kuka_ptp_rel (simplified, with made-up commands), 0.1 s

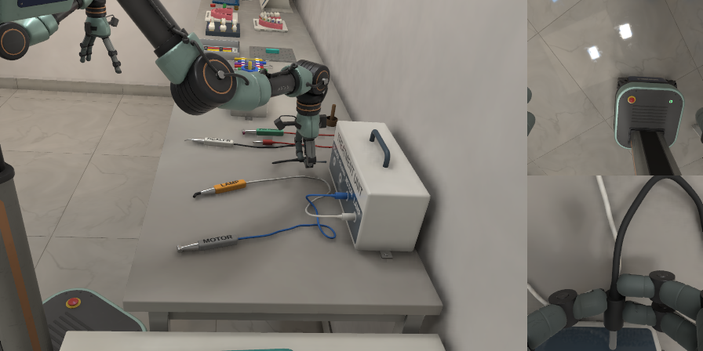R joints 9 37 73 33 -82 -50, 462 -519 47, 6 -7 -100, 76 65 0, 7, tips 0 -13 129, 12 9 130, -12 11 131. L joints 11 -1 103 -1 -113 90, 462 233 129, 0 0 -100, 0 -100 0, 126, tips 0 75 145, 12 -74 147, -12 -74 147. Torso joints 886. Base. Camera -514 -952 655, 74 42 -53, 54 -84 8

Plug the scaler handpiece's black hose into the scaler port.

R: PTP_REL {A1 1.03, A2 -0.16, A3 -1.27, A4 -0.25, A5 0.09, A6 -0.70}
R: GRIP(0.0)
